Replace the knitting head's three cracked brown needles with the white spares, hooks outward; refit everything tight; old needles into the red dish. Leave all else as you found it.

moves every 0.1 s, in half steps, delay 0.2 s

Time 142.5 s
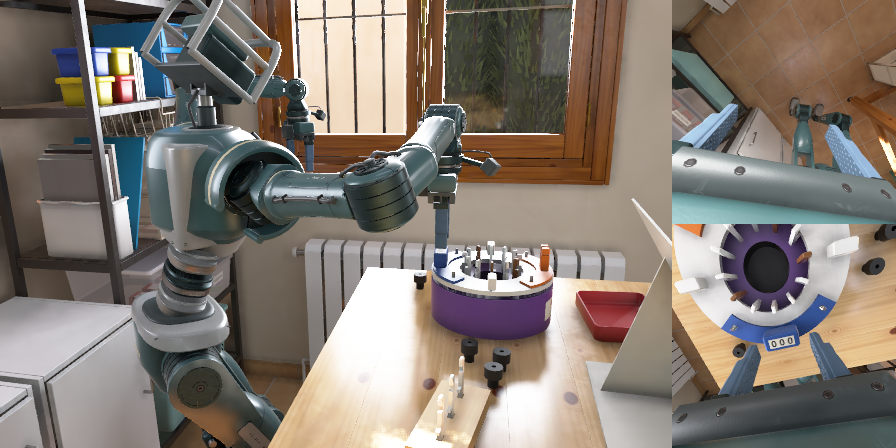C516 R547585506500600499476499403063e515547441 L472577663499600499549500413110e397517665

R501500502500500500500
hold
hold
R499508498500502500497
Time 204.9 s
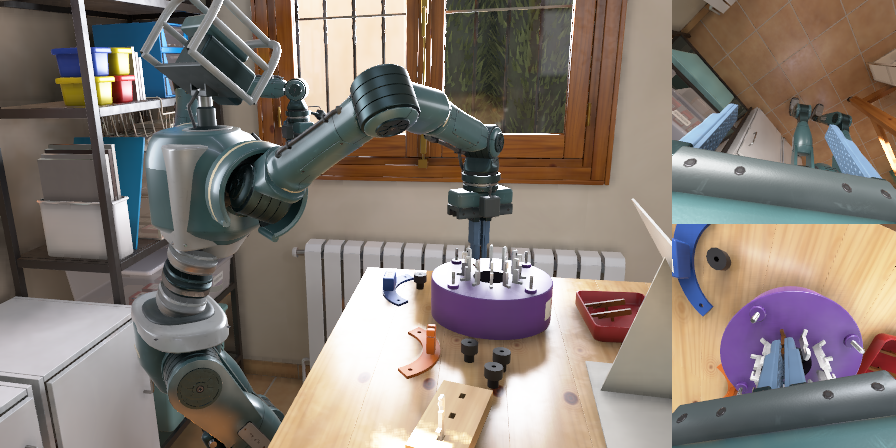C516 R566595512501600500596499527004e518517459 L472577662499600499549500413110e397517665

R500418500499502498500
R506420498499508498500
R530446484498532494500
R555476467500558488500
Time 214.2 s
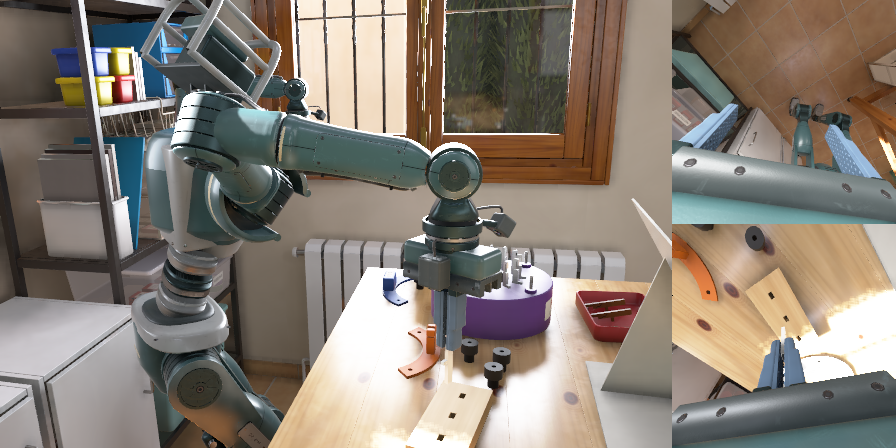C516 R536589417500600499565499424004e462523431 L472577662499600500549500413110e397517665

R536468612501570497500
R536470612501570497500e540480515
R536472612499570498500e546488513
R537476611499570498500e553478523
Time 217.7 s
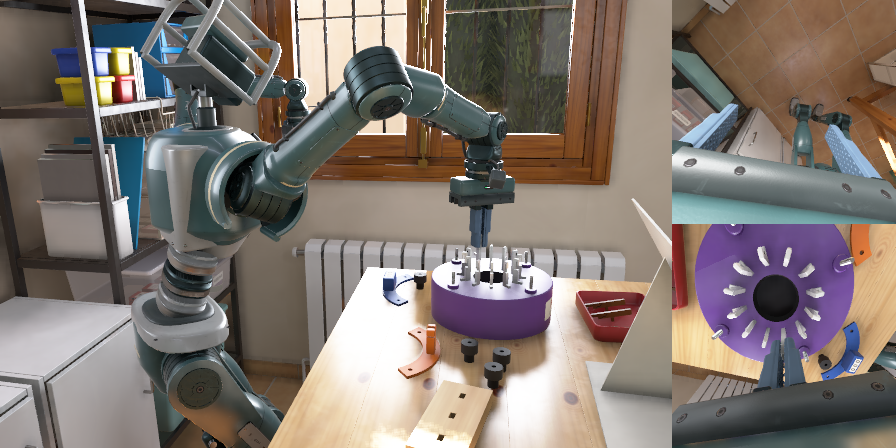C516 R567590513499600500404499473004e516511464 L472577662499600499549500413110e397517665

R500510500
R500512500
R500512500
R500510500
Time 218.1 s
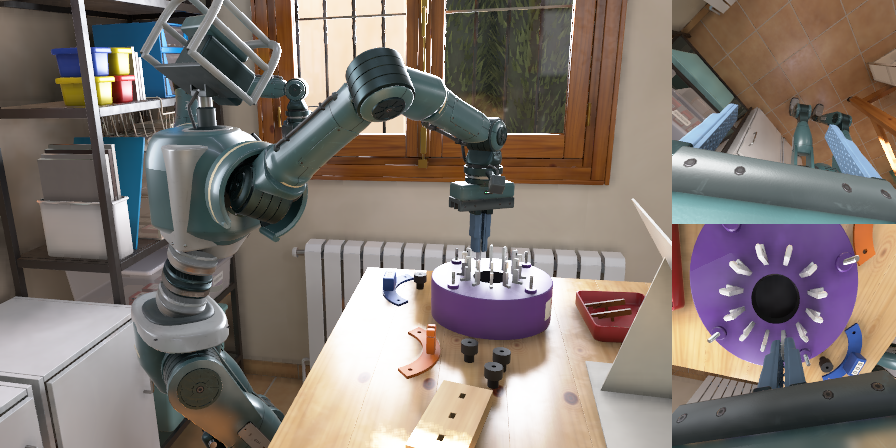C516 R566592513499600500404499473004e517512464 L472577662499600499549500413110e397517665

R500510500
R500510500
R500512500
R500512500
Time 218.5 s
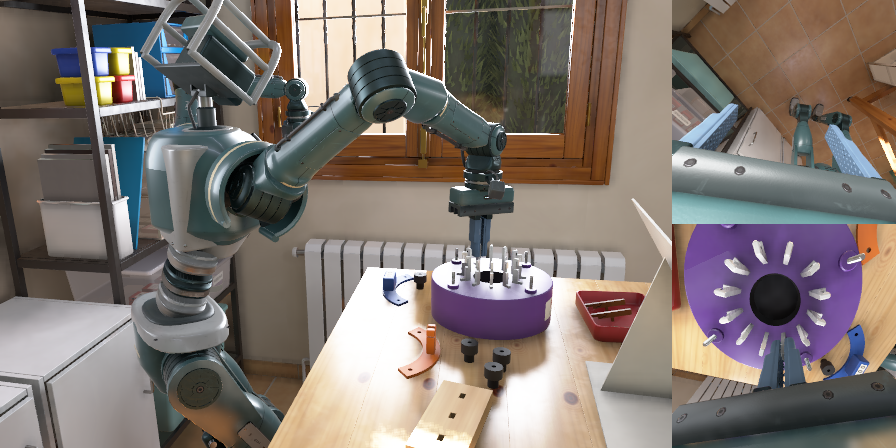C516 R566594513499600500404499473004e517512464 L472577662499600499549500413110e397517665

R500514500
R500500500
hold
hold
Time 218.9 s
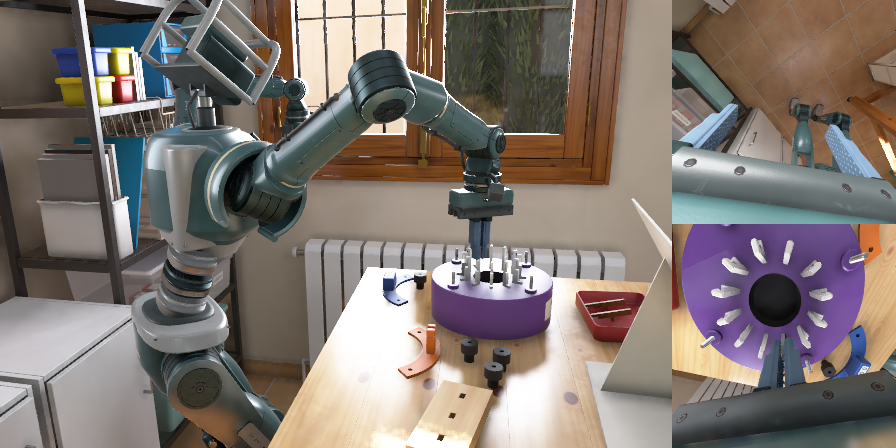C516 R566595513499600500404499473004e518513464 L471577662500600500549500413110e397517665

hold
hold
hold
R501500502500500500510
R501500502502500499509
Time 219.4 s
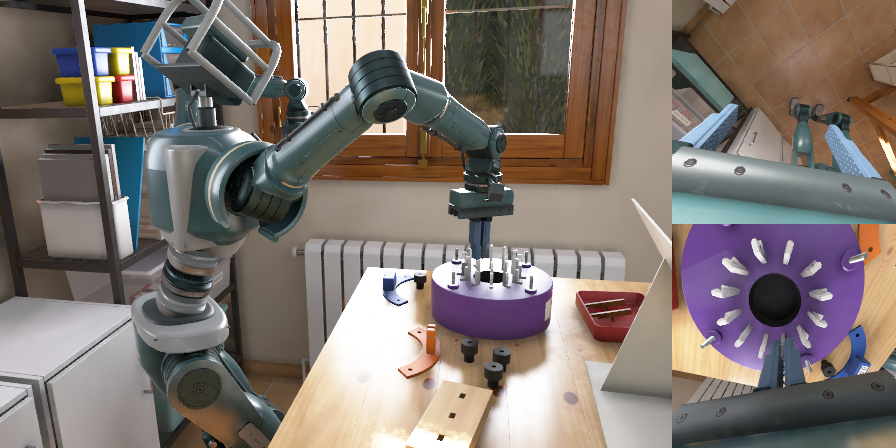C516 R566595513499600500404499473004e518512464 L472577662499600499549500413110e397517665

hold
R499500498500500500500
R500492500
R500474500
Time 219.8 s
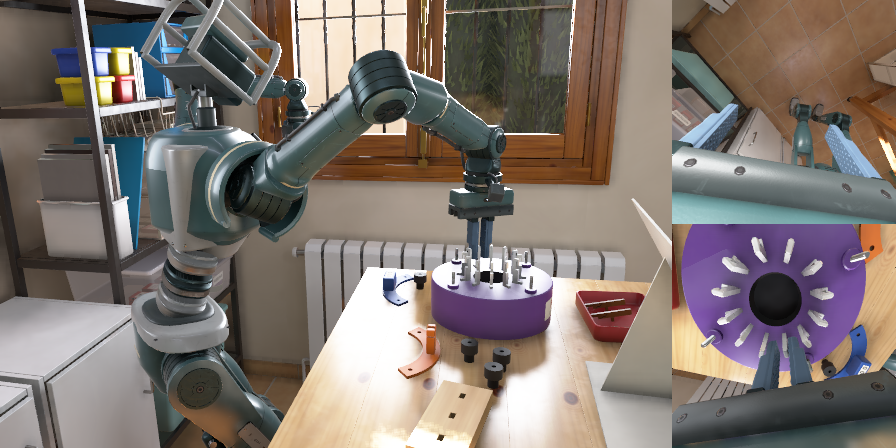C516 R566595513499600500404499473013e517513464 L472577662499600499549500413110e397517665

R497456495500498500500
R493446481500492500500
R481452455500486500500
R464472421500480500500
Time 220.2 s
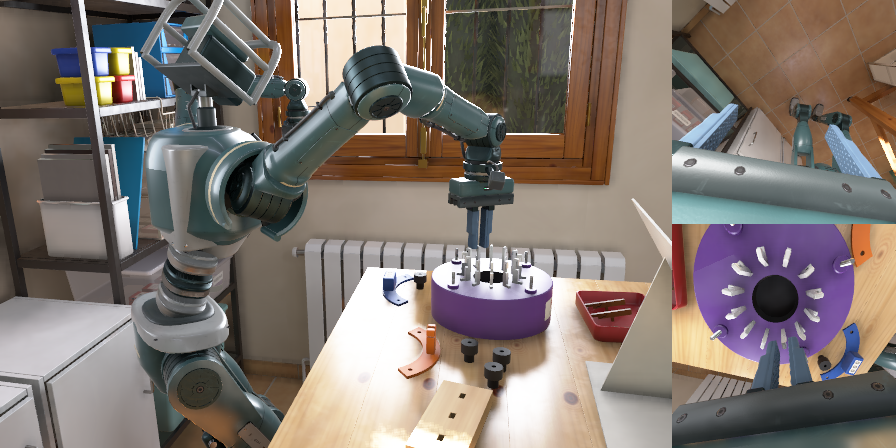C516 R566590513499600500404499473013e516511463 L472577662499600499549500413110e397517665

R454490397500474500529
R449500390498472501500e426534417
R448506391498472501500e414520436
R447510389498472501500e406512448
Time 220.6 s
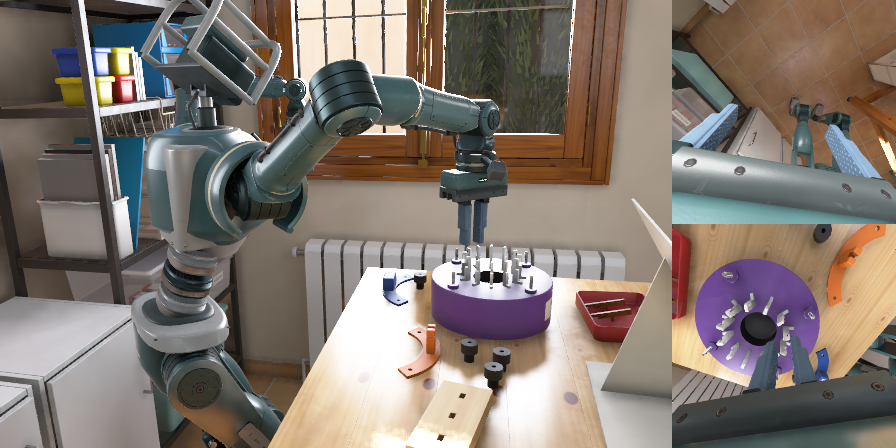C516 R559583497500600501409500459019e504515448 L472577662499600499549500413110e397517665

R446514385499472503500e403508459
R445514383499472503500
R443516384497472502500e405512477
R443518384497472502500
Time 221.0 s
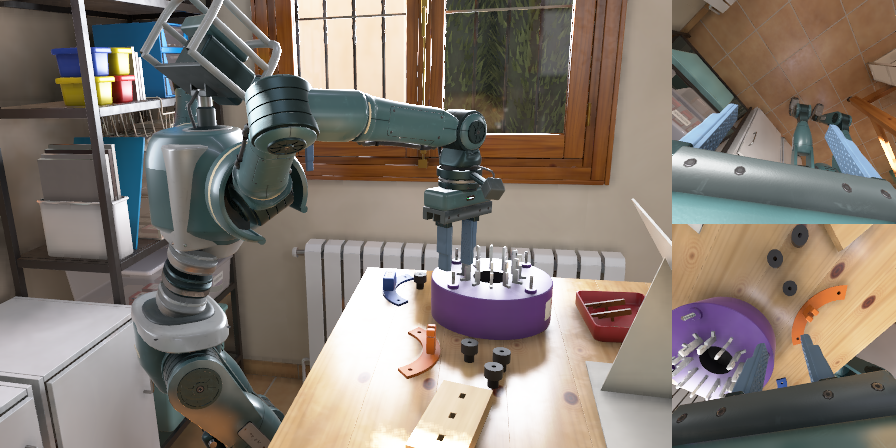C516 R548585473500600501420500440042e484519436 L472577662499600499549500413110e397517665

R444520386499472503500
R446520385499472503500
R446522385498472501500
R444524386500474500500
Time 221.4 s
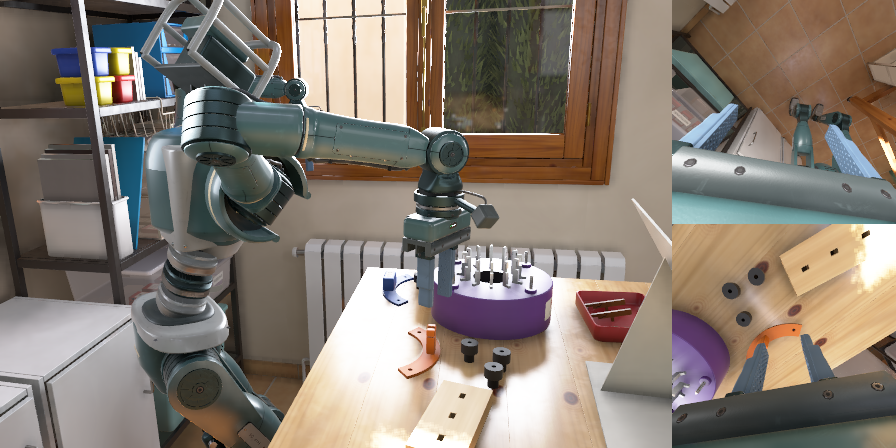C516 R535590446499600500437500422042e464522432 L472577662500600499549500413110e397517665

R446526388500474500500
R447528389498472501500
R447530389498472501500e468530494
R449534393500472500500e475538490
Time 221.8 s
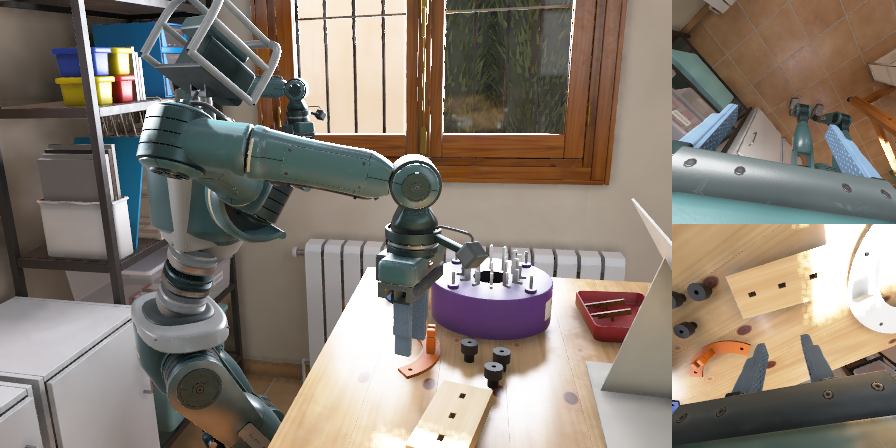C516 R523596421500600500455500411042e451525432 L472577662500600499549500413110e397517665

R452536402500474500500
R461536420498482501500e497516495
R474534443498488501500e502510496
R486526466
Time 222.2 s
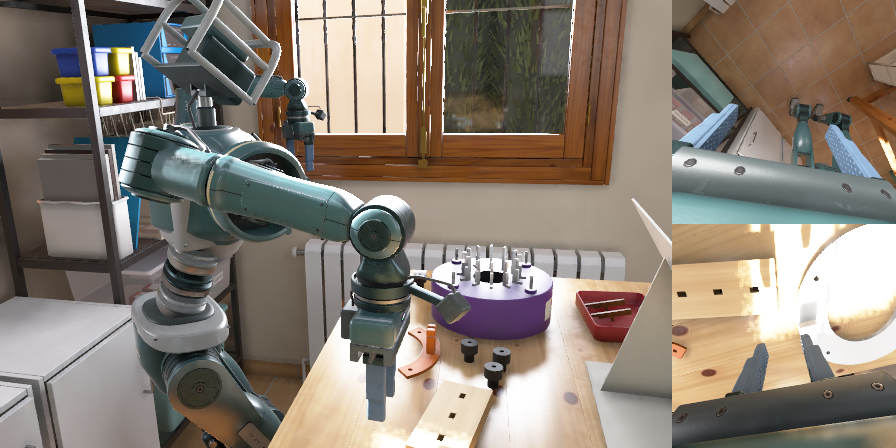C516 R513603401500600500472500404042e445533430 L472577662500600499549500413110e397517665

R493518485
hold
hold
hold
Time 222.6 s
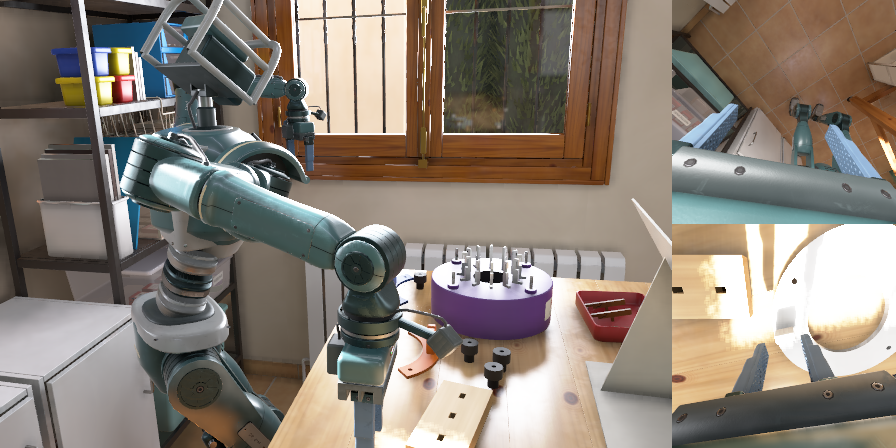C516 R509609393499600500477499403042e446535429 L472577662499600499549500413110e397517665

hold
R501510494500500500497
R501522494
R502532496500502500500
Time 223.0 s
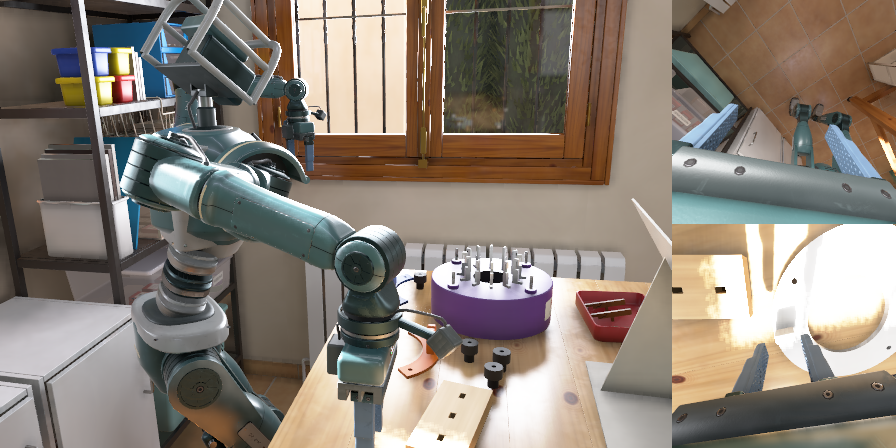C516 R509609392499600499477499403042e446535429 L472577662499600499549500413110e397517665

R501536497
R500528500
R500518500500500500461
hold
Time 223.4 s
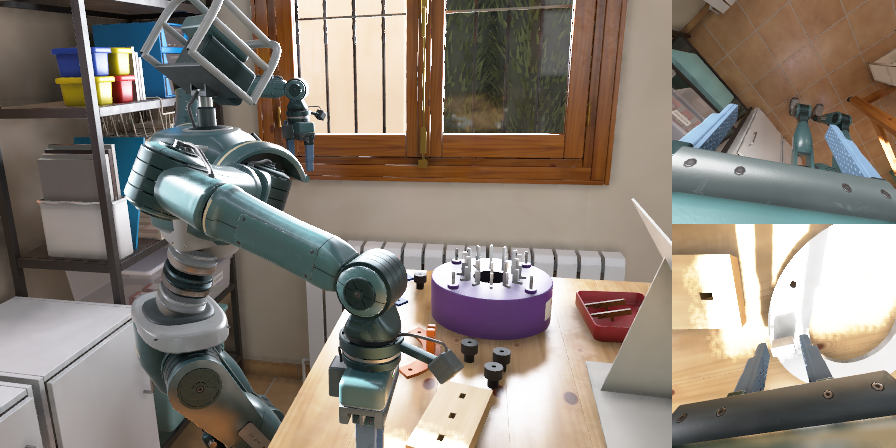C516 R510615392499600499476499403039e447537428 L472577662499600499549500413110e397517665

hold
hold
R499498498
R500482500
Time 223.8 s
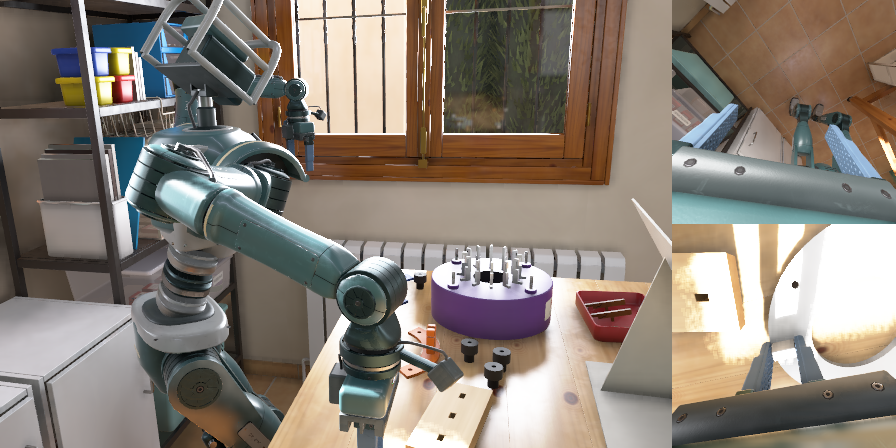C516 R510617392499600500476500403028e448538428 L472577662499600499549500413110e397517665

R504462510
R519450538
R533446567e498470511
R545450590e504472510
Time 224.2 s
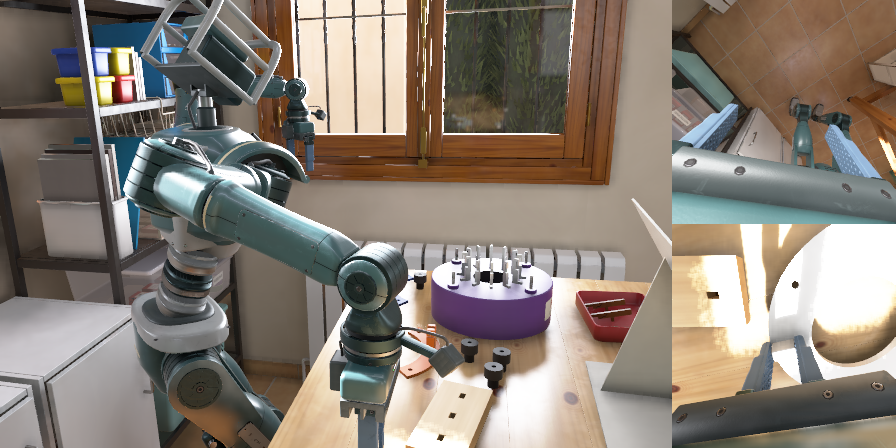C516 R510612393499600500476500403028e447536428 L472577662499600500549500413110e397517665

R551454600497500499500e514472508
R555460605e524474504
R554464608
R555466610
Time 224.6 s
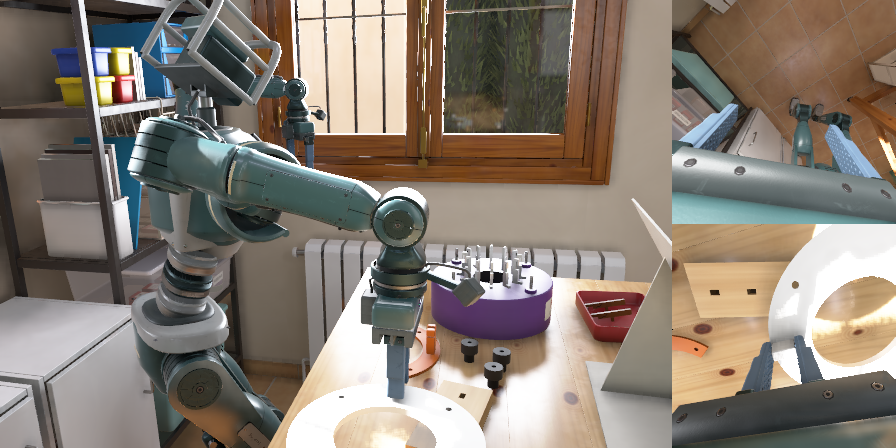C516 R521602414499600499476499403028e448530430 L472577662499600500549500413110e397517665

R556468611
R558470610e561496495
R557472608e571502496
R555474610e579506497
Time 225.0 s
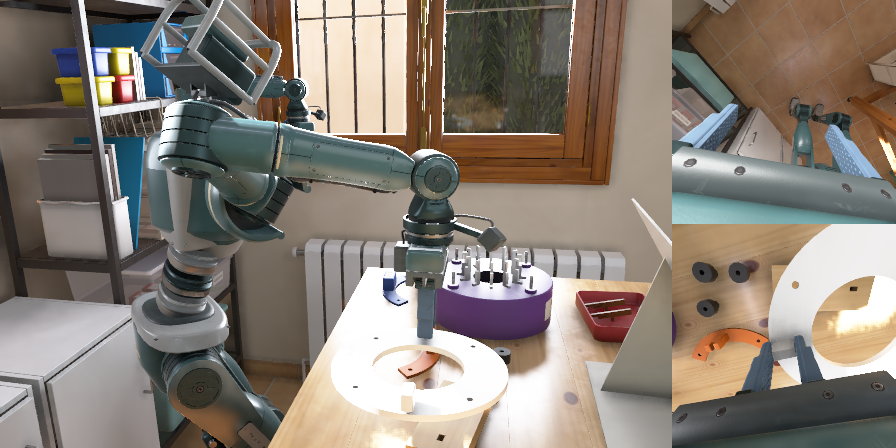C516 R532594438499600499475499403028e457525431 L472577662499600500549500413110e397517665

R556474611e588512501
R556474611499500498500e600522505
R555478605e604536507
R542484582
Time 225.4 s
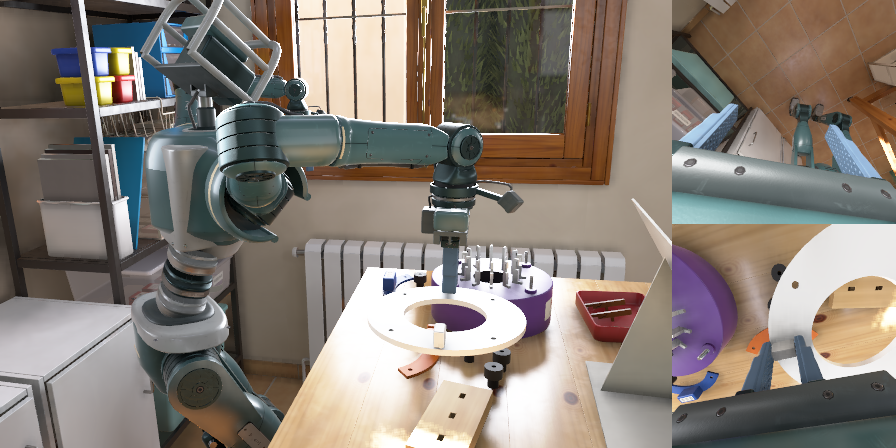C516 R545588462499600499475499403028e475527430 L472577662499600500549500413110e397517665

R530488559
R525488548499498498500
R523490547
R524492546
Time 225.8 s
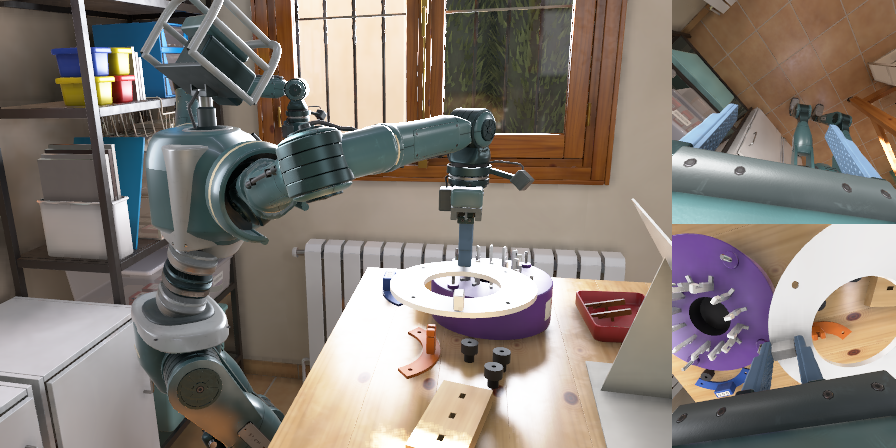C516 R553585479499600500475499403028e494534432 L472577662499600500549500413110e397517665

R523492544
R522492545
R522490550
R523490552
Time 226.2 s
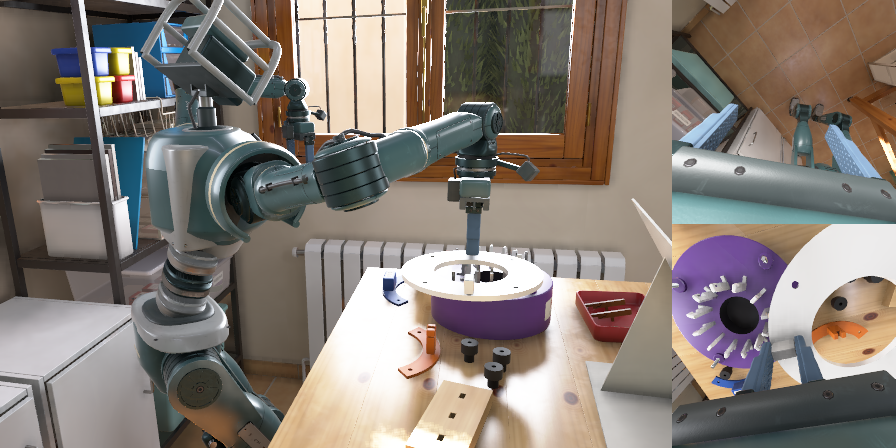C516 R558583489499600499475499403028e505538436 L472577662499600500549500413110e397517665

R529488560
R541488583
R549490604
R547498605
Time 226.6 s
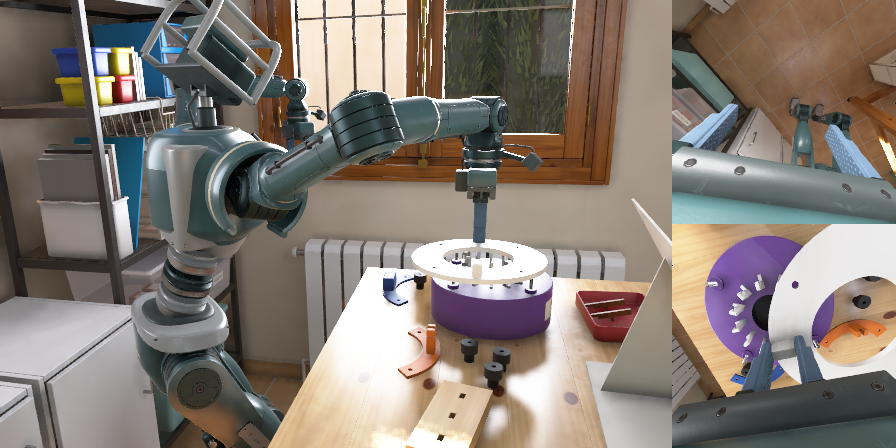C516 R563582499499600499475499403028e511525446 L472577662499600500549500413110e397517665

R540504586
R526512557502498499500
R515514531
R507508512
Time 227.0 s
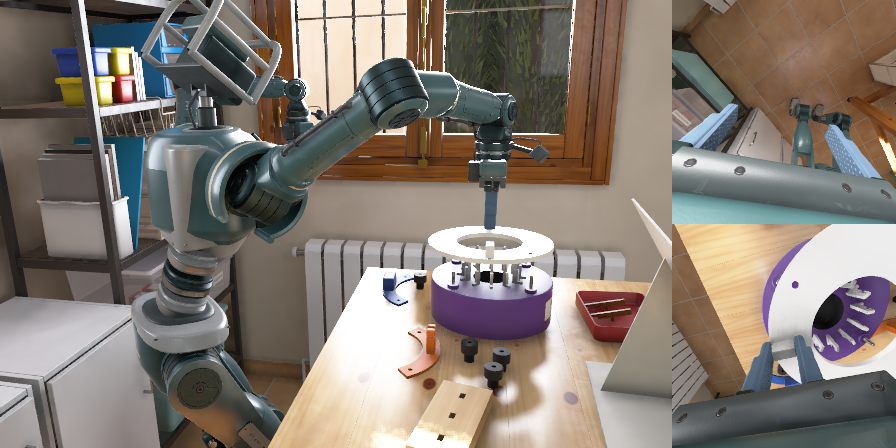C516 R574582521499600499475499403028e522515467 L472577663499600500549500413110e397517665

R502500503
hold
hold
hold
R501502497496502500500
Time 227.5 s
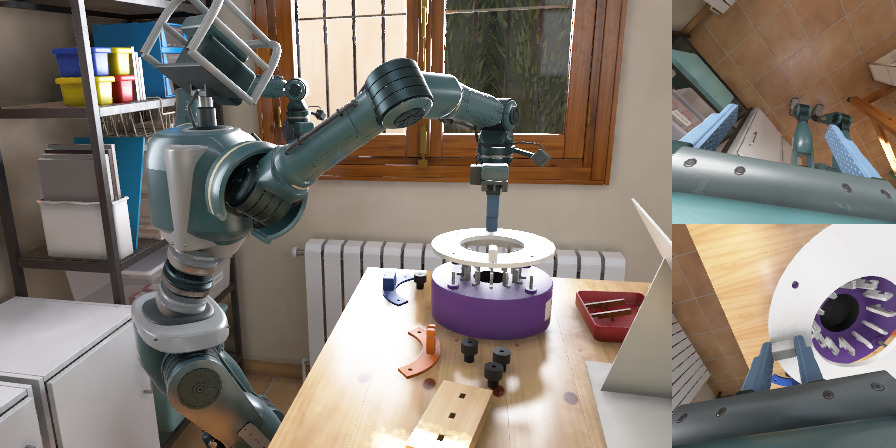C516 R575584523500600500476500403028e524515471 L472577662499600499549500413110e397517665

R500506496
R500508496
R501508497
R499508498
R500510500
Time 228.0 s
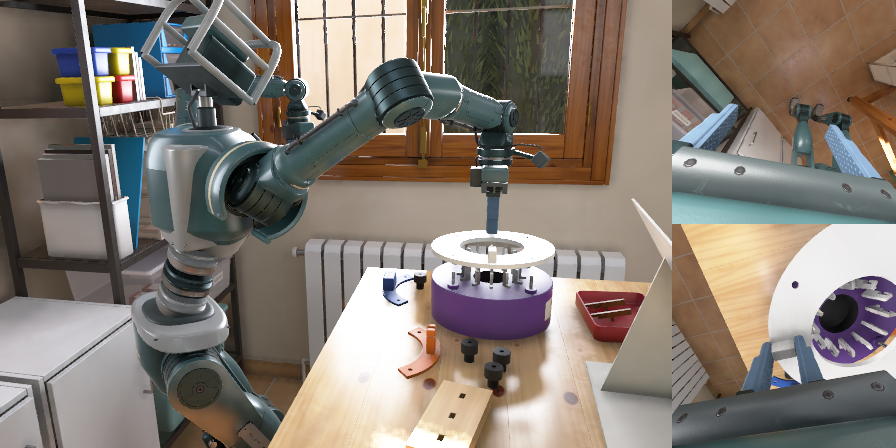C516 R575585523500600499475499403028e524515471 L472577662499600499549500413110e397517665

R500510500
R499508498
R499508498
R500508500
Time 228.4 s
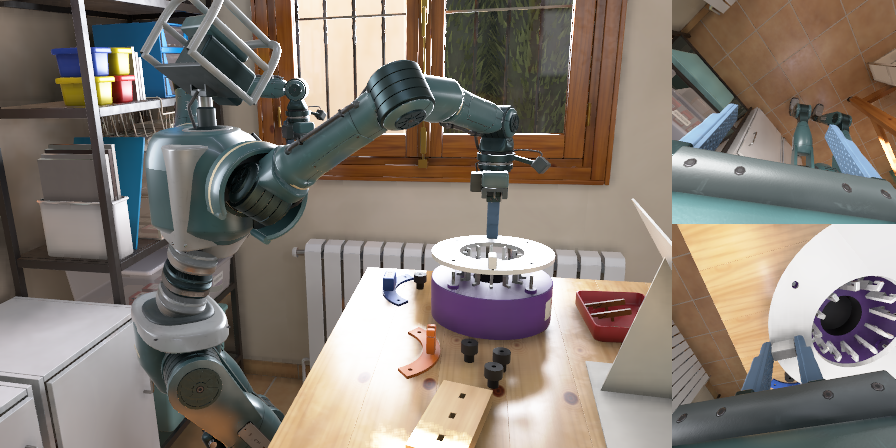C516 R575588523500600499475499403028e525516472 L472577662499600499549500413110e397517665

R500508500
R500510500
R498510501
R498508501
